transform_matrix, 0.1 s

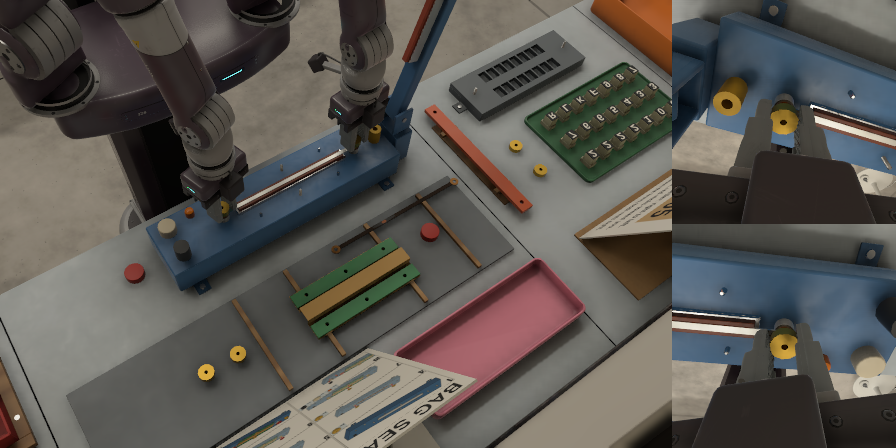R 326 -56 88, -1 0 -100, 30 -95 0, 23. L 324 214 89, -1 0 -100, 15 -99 0, 23. Base. Camera 868 -244 973, -40 32 -86, 56 83 5
right matrix: 0.954 0.299 -0.008 0.326 0.299 -0.954 -0.003 -0.056 -0.009 0.000 -1.000 0.088; gripper: 0.023
left matrix: 0.988 0.155 -0.011 0.324 0.155 -0.988 -0.003 0.214 -0.011 0.001 -1.000 0.089; gripper: 0.023
base: 0.000 0.000 0.000

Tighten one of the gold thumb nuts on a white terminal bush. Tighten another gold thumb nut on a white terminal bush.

right matrix: 0.959 0.282 -0.010 0.326 0.282 -0.959 -0.003 -0.056 -0.010 0.000 -1.000 0.088; gripper: 0.037
left matrix: 0.989 0.145 -0.011 0.323 0.145 -0.989 -0.003 0.214 -0.011 0.001 -1.000 0.089; gripper: 0.037
